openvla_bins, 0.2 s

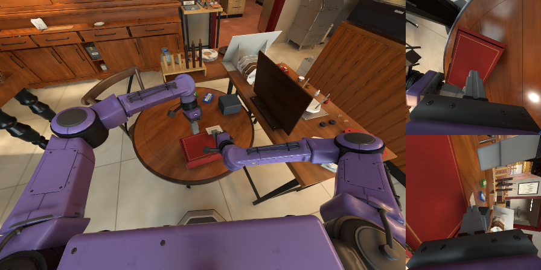R 59 -12 673, -29 -48 83, -13 -84 -53, 0. L -34 -20 637, 16 78 60, -46 -47 75, 0. Base. Head -4 55. Camera 659, 0 -57 -82

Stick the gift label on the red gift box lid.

107 151 113 128 128 127 0 128 128 128 128 128 128 0 128 128 128 128 128
